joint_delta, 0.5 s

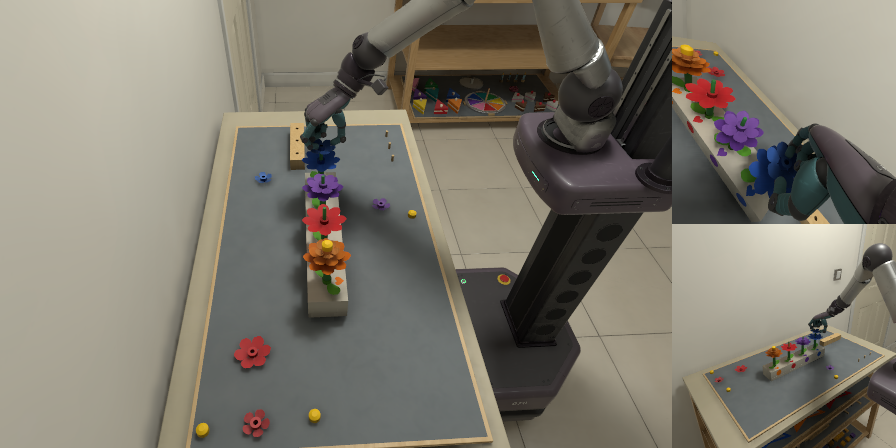R joints 1 40 -22 97 -101 -41 84, 606 -58 174, 1 12 -99, 93 36 6, 17, tips 17 24 107, 17 68 108, 6 44 68, -10 42 60, -22 40 55. Torso joints 728. Base. Camera 646 812 819, -6 -69 -72, -100 6 2

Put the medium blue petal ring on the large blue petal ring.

R507515509501521507476497t499502499i500497499m500500499r500500500l500500500 B500500500
